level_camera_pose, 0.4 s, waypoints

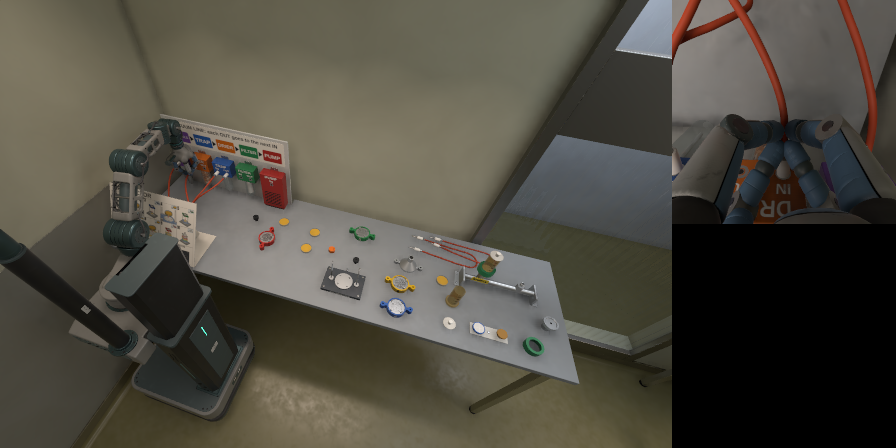R -688 1007 1221, 1 100 8, -53 -7 84, 5, tips 0 -13 158, 15 0 159, 0 11 154, -11 0 154. Base. Camera 1183, 5 75 67, 100 -6 0
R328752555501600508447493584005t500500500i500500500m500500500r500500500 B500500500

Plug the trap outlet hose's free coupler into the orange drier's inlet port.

R328751555501600508447494585000t500499496i495500493m500502498r498500498 B500500501
